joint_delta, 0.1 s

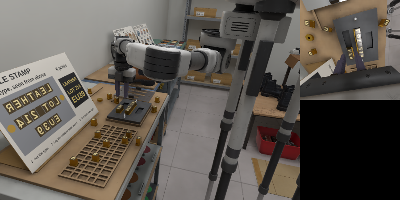R joints -72 97 89 128 84 86 33, 613 48 110, 0 0 -100, -100 -1 0, 27. Torso joints 677. Base. Camera 268 891 502, 22 -88 -42, -96 -27 6

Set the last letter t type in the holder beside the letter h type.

R500502495498494503501500 B500500500
